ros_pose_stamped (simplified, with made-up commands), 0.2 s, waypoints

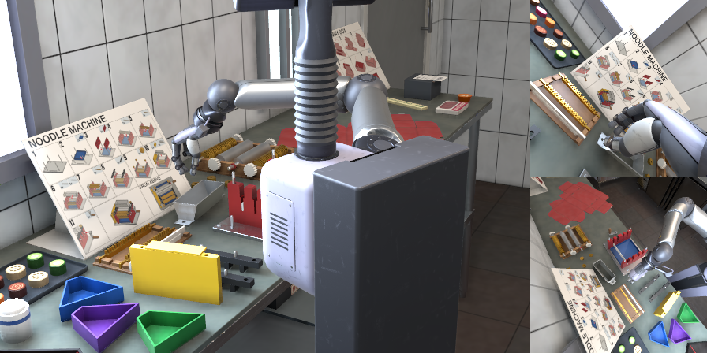R 559 -86 176, 1 0 -100, 94 35 1, 11, tips 12 27 105, 20 51 106, 5 51 105, -8 34 55. Base. Camera -725 722 714, 73 -59 -35, -63 -77 -3
pose: {position: {x: 0.5595, y: -0.0860, z: 0.1758}, orientation: {x: 0.569, y: 0.823, z: 0.001, w: 0.005}}
gripper: {position: 0.0110}
thumb: {thumb_x: 0.0123, thumb_y: 0.0275, thumb_z: 0.1050}
index: {index_x: 0.0202, index_y: 0.0514, index_z: 0.1055}
middle: {middle_x: 0.0053, middle_y: 0.0508, middle_z: 0.1053}
ring: {ring_x: -0.0084, ring_y: 0.0337, ring_z: 0.0550}
base: {forward: 0.0000, left: 0.0000, turn_left: 0.000}

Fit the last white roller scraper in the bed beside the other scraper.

pose: {position: {x: 0.5557, y: -0.0196, z: 0.1561}, orientation: {x: 0.561, y: 0.828, z: 0.002, w: 0.000}}
gripper: {position: 0.0108}
thumb: {thumb_x: 0.0121, thumb_y: 0.0277, thumb_z: 0.1050}
index: {index_x: 0.0202, index_y: 0.0520, index_z: 0.1055}
middle: {middle_x: 0.0053, middle_y: 0.0507, middle_z: 0.1053}
ring: {ring_x: -0.0084, ring_y: 0.0337, ring_z: 0.0551}
base: {forward: 0.0000, left: -0.0001, turn_left: 0.000}
